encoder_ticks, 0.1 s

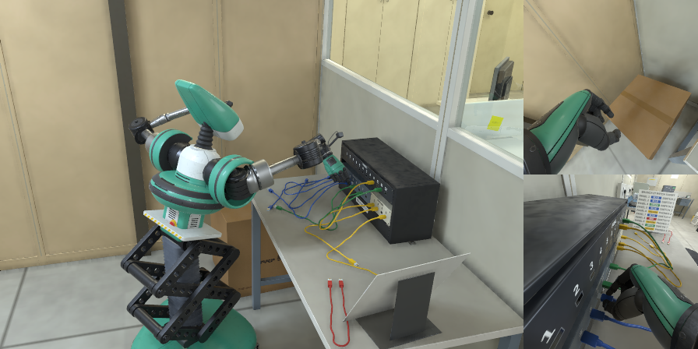R joints 124 23 -118 69 -107 107 -10, 670 -284 867, 43 -31 -85, -53 -85 4, 1, tips 15 35 124, 16 58 126, 6 45 62, -10 43 56, -22 42 51. L joints 107 88 -64 129 -109 92 -99, 490 345 962, 14 -17 -98, -76 -65 0, 14, tips 15 -27 124, 15 -68 126, 6 -43 74, -10 -40 66, -21 -39 59. Torso joints 119. Base. Camera -945 -1448 1776, 63 66 -41, 73 -68 0
3460,2314,707,2835,836,3270,1934,1,15,35,124,16,58,126,6,45,62,-10,43,56,-22,42,51,3262,3049,1323,3512,811,3096,924,14,15,-27,124,15,-68,126,6,-43,74,-10,-40,66,-21,-39,59,119,0,0,2048

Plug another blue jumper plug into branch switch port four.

3442,2295,715,2772,842,3259,1928,0,21,66,110,23,26,110,6,45,63,-10,43,55,-21,41,52,3261,3045,1322,3509,809,3098,924,14,15,-26,124,15,-68,126,6,-43,74,-10,-40,66,-21,-39,59,119,0,0,2048
